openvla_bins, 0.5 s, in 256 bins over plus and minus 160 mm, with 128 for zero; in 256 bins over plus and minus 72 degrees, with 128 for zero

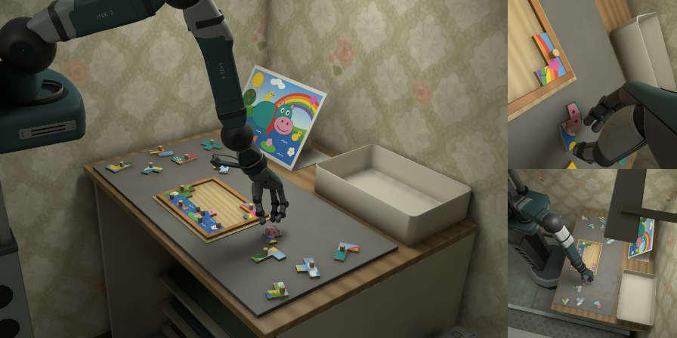R 37 121 1482, 4 100 4, 70 -6 72, 27, tips 15 26 125, 21 67 125, 4 68 125. Camera 850, 2 -89 -45

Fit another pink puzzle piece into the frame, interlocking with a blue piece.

128 135 130 165 187 149 72 128 128 128 128 128 128 128 128 128
